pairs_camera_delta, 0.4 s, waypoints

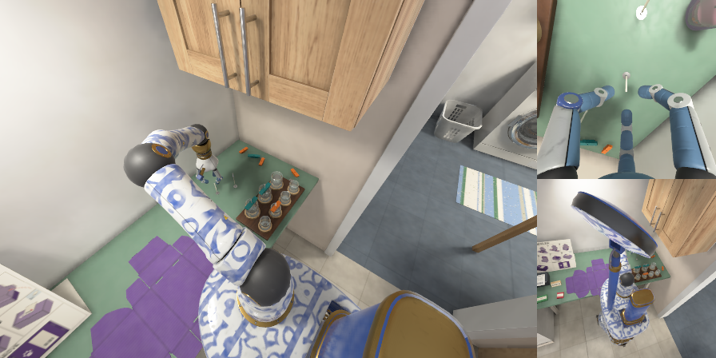R -257 -1 914, 0 64 77, -82 -44 37, 39, tips 0 -28 146, 24 14 147, -24 14 147. Base. Head -54 50. Camera 1592, 0 -64 -77

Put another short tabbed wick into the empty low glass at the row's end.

position x=+1 y=+23 z=+28 rotation rx=+0.1 ry=-0.1 rz=+0.0 grip=-14 thumb thumb_x=+0 thumb_y=+9 thumb_z=+0 index index_x=-6 index_y=-4 index_z=+0 middle middle_x=+6 middle_y=-4 middle_z=+0 | base forward=+0 left=+0 turn_left=+0.0
